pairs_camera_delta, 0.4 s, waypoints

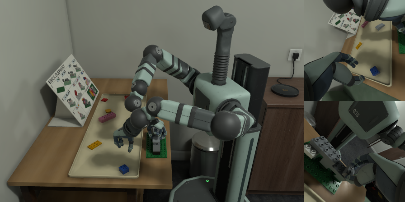R 20 160 1196, 0 88 47, 100 0 0, 26, tips 13 20 104, 20 58 105, 6 58 105, -8 36 47. L -105 180 1050, 0 88 48, 77 31 -56, 35, tips 12 -16 104, 20 -63 105, 6 -63 105, -8 -34 56. Base. Camera 1586, 0 -88 -48

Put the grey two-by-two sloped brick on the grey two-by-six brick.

R: position x=+0 y=+2 z=+1 rotation rx=-0.1 ry=+0.2 rz=+0.2 grip=-15 thumb thumb_x=+3 thumb_y=+27 thumb_z=-10 index index_x=-2 index_y=-14 index_z=-4 middle middle_x=-1 middle_y=-14 middle_z=-6 ring ring_x=+0 ring_y=+0 ring_z=+0 | L: position x=+0 y=+0 z=+0 rotation rx=-0.1 ry=+0.0 rz=+0.0 thumb thumb_x=+0 thumb_y=+0 thumb_z=+0 index index_x=+0 index_y=+0 index_z=+0 middle middle_x=+0 middle_y=+0 middle_z=+0 ring ring_x=+0 ring_y=+0 ring_z=+0 | base forward=+0 left=+0 turn_left=+0.0
